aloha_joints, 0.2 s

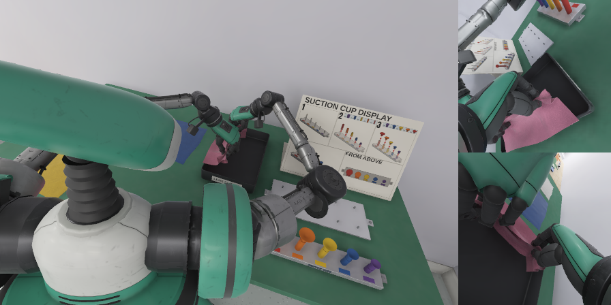R joints 84 62 -58 87 101 -71 -54, 605 -290 81, 22 -7 -97, 34 94 1, 0, tips 12 49 120, 22 55 126, 2 56 126, -12 48 121, -27 50 110. L joints 111 -5 -92 67 115 -57 -46, 472 -241 80, 16 -5 -99, 34 94 1, 0, tips 16 -37 125, 22 -51 126, 9 -51 125, -13 -48 122, -28 -49 109. Torso joints 163. Base. Camera -121 -163 619, 74 -11 -67, -4 -99 11
[1.937, -0.089, -1.602, 1.176, 2.015, -0.994, -0.803, 0.00, 0.016, -0.037, 0.125, 0.022, -0.051, 0.126, 0.009, -0.051, 0.125, -0.013, -0.048, 0.122, -0.028, -0.049, 0.109, 1.474, 1.082, -1.006, 1.521, 1.755, -1.237, -0.940, 0.00, 0.012, 0.049, 0.120, 0.022, 0.055, 0.126, 0.002, 0.056, 0.126, -0.012, 0.048, 0.121, -0.027, 0.050, 0.110, 0.163, 0.000, 0.000, 0.000]

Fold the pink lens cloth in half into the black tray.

[1.922, -0.151, -1.607, 1.129, 1.997, -0.977, -0.791, 0.00, 0.021, -0.079, 0.101, 0.018, -0.027, 0.114, 0.005, -0.040, 0.119, -0.012, -0.046, 0.122, -0.028, -0.049, 0.109, 1.441, 1.126, -0.991, 1.517, 1.786, -1.233, -0.993, 0.00, 0.020, 0.076, 0.103, 0.020, 0.031, 0.115, 0.005, 0.042, 0.119, -0.012, 0.047, 0.121, -0.027, 0.050, 0.110, 0.162, 0.000, 0.000, 0.000]
